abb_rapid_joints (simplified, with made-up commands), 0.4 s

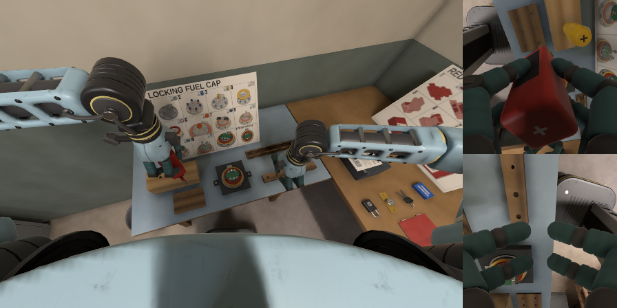R joints 84 60 -106 133 -107 77 60, 330 -181 115, 0 0 -100, -96 -27 0, 13, tips 19 -15 109, 19 14 109, -19 15 109, -19 -14 109. L joints 108 59 -96 141 -77 88 83, 305 158 264, 0 0 -100, 100 2 0, 18, tips 19 17 128, 19 -17 128, -19 -19 128, -19 20 128. Torso joints 750. Base. Head 0 60. Camera 120 0 633, 50 0 -87, 0 -100 0
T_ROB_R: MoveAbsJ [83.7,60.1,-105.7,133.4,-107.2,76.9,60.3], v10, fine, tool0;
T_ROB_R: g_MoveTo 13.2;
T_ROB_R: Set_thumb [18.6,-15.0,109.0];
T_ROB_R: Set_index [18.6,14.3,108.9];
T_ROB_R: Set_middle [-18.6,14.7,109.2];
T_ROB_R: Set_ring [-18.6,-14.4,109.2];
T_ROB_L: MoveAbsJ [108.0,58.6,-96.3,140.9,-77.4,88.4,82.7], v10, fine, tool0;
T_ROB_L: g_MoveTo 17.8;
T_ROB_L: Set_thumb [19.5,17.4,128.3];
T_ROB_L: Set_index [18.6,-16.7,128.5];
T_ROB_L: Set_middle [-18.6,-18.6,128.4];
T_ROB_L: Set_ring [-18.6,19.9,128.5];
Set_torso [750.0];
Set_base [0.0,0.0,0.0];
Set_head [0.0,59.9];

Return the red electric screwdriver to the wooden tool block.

T_ROB_R: MoveAbsJ [83.7,60.0,-105.7,133.3,-107.3,76.9,60.3], v10, fine, tool0;
T_ROB_R: g_MoveTo 13.0;
T_ROB_R: Set_thumb [18.6,-15.7,109.6];
T_ROB_R: Set_index [18.6,14.1,109.1];
T_ROB_R: Set_middle [-18.6,14.4,109.2];
T_ROB_R: Set_ring [-18.6,-14.5,109.2];
T_ROB_L: MoveAbsJ [105.1,79.0,-97.0,137.3,-82.7,93.3,39.9], v300, fine, tool0;
T_ROB_L: g_MoveTo 2.9;
T_ROB_L: Set_thumb [17.5,4.7,123.8];
T_ROB_L: Set_index [27.6,5.3,117.5];
T_ROB_L: Set_middle [-10.6,7.4,115.4];
T_ROB_L: Set_ring [-10.6,-9.0,113.5];
Set_base [-0.2,0.1,0.0];
